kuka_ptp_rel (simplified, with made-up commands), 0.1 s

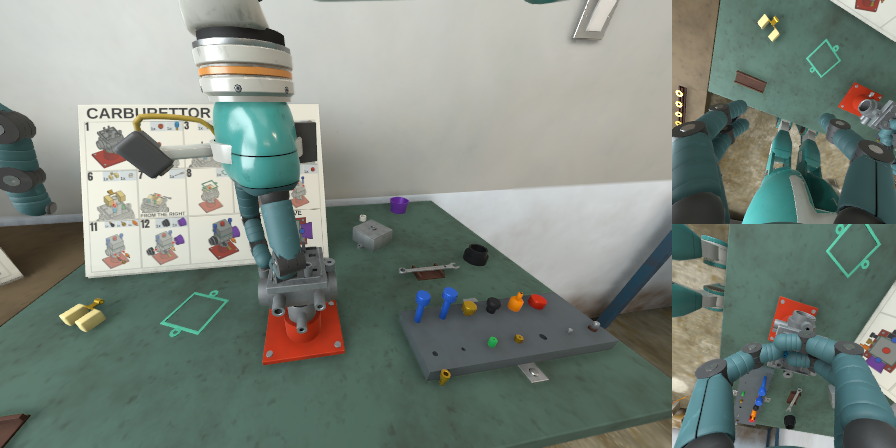R joints 91 31 -76 102 -94 87 -111, 384 19 135, 0 0 -100, 94 34 0, 0, tips 0 -9 130, 12 -1 127, -12 9 131. L joints 89 79 -71 125 -80 86 -4, 369 235 220, 1 0 -100, 34 -94 0, 80, tips 0 49 146, 12 -48 146, -12 -48 146. Torso joints 480. Base. Head -9 29. Camera 198 -13 282, 87 -13 -48, -15 -99 0

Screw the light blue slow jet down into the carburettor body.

R: PTP_REL {A1 -0.22, A2 -0.06, A3 0.27, A4 -0.21, A5 -0.20, A6 0.28, A7 11.06}
L: GRIP(80.6)
